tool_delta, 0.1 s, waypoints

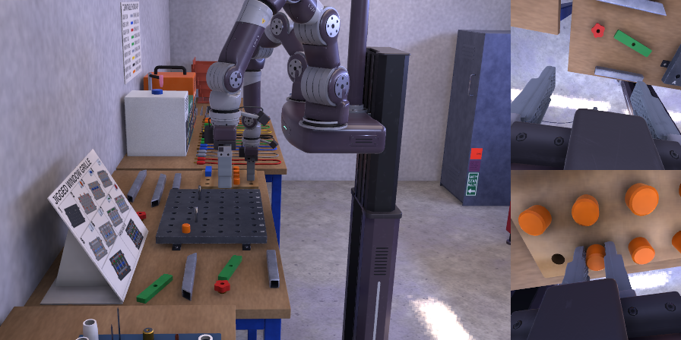R -8 656 2071, 0 100 -1, -4 1 100, 23. L -63 391 1237, 0 100 0, -4 0 100, 94. Base. Camera 692, 0 29 96, 100 -2 0

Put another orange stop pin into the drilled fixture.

R499502501499499500477 L500500500500500500500 B500500500
